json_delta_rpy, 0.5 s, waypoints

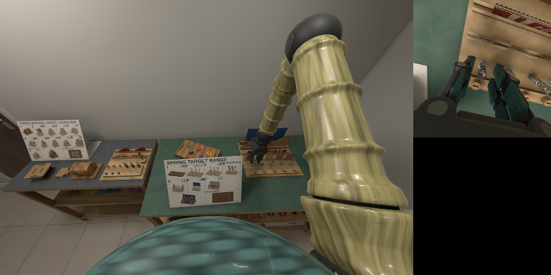R 657 -376 892, 1 -1 -100, -5 -100 1, 36. Base. Camera 131 -7 1665, 70 -5 -71, -8 -100 0

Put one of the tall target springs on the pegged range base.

{"arm": {"position": {"x": -1.7, "y": -1.4, "z": -24.7}, "rotation": {"roll": 0.1, "pitch": 0.3, "yaw": 0.0}}, "base": {"forward": -0.1, "left": 0.0, "turn_left": 0.0}}
